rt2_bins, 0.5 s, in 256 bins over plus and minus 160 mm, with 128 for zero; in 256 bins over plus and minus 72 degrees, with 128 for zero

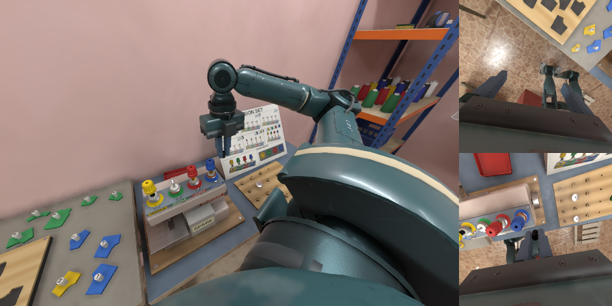R 330 -342 1063, 0 1 -100, -35 -94 -1, 13. L 323 329 1112, 0 0 -100, 0 -100 0, 110. Base. Head -51 37. Camera 84 -68 1339, 50 -62 -60, -78 -63 0

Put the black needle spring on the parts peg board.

0 83 39 79 128 128 128 235 128 128 128 128 128 128 0 128 128 128 128 128
